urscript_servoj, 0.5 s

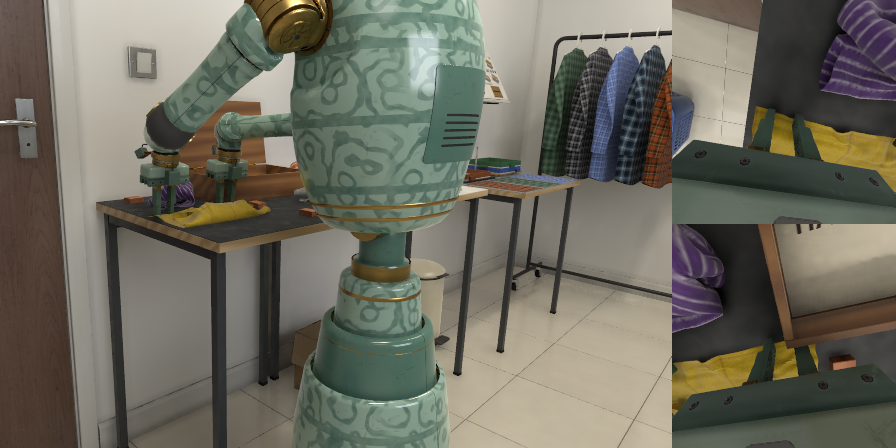R joints 61 -4 -61 44 68 -92 -111, 575 -24 815, 13 0 -99, 1 -100 0, 26. L joints 53 17 -51 65 70 -100 -116, 572 171 814, 13 0 -99, 0 -100 0, 26. Torso joints 360. Base. Camera -626 868 1094, 64 -73 -22, -75 -66 4
servoj([1.0681, -0.0674, -1.0686, 0.7611, 1.1792, -1.6142, -1.9442]) # right
rq_move(195) # right
servoj([0.9179, 0.2954, -0.8883, 1.1287, 1.2277, -1.7487, -2.0175]) # left
rq_move(196) # left
set_torso([0.360])
set_base([0.000, 0.000, 0.0000])

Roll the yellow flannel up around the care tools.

servoj([1.0769, -0.0962, -1.0716, 0.7083, 1.1682, -1.5852, -1.9662]) # right
servoj([0.9211, 0.2818, -0.8926, 1.1086, 1.2194, -1.7374, -2.0227]) # left
